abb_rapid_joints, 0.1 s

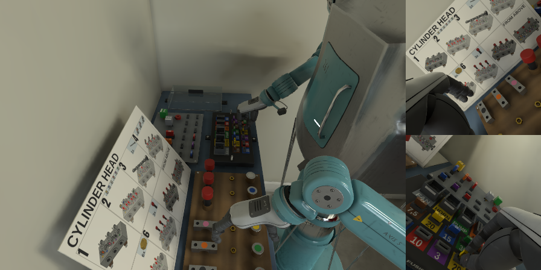R joints -24 41 -30 128 -21 -59 64, 278 -239 40, 10 -1 -99, 99 -10 10, 0, tips 16 39 124, 17 53 126, 6 45 62. L joints -20 28 1 144 15 -82 22, 305 274 147, -3 0 -100, -100 0 3, 96, tips 15 12 123, 21 -106 124, 4 -106 125. Torso joints 417. Base. Camera 374 547 647, 6 -76 -64, -100 -8 0
T_ROB_R: MoveAbsJ [-23.8,41.3,-29.6,128.5,-21.0,-58.9,63.8], vmax, fine, tool0;
T_ROB_R: g_MoveTo 0.0;
T_ROB_R: Set_thumb [16.1,39.0,123.5];
T_ROB_R: Set_index [17.2,53.3,125.7];
T_ROB_R: Set_middle [6.2,45.0,62.3];
T_ROB_L: MoveAbsJ [-20.2,28.2,1.2,143.7,15.4,-82.3,21.9], vmax, fine, tool0;
T_ROB_L: g_MoveTo 96.0;
T_ROB_L: Set_thumb [15.1,12.0,123.1];
T_ROB_L: Set_index [21.2,-105.7,124.2];
T_ROB_L: Set_middle [4.1,-106.2,125.3];
Set_torso [417.2];
Set_base [0.0,0.0,0.0];

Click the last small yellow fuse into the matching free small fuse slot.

T_ROB_R: MoveAbsJ [-23.8,41.2,-29.7,128.1,-21.0,-58.8,63.8], vmax, fine, tool0;
T_ROB_R: Set_thumb [18.8,51.9,118.8];
T_ROB_R: Set_index [19.1,39.1,119.9];
T_ROB_R: Set_middle [6.2,45.0,62.2];
T_ROB_L: MoveAbsJ [-20.1,28.2,1.2,143.7,15.4,-82.4,21.9], vmax, fine, tool0;
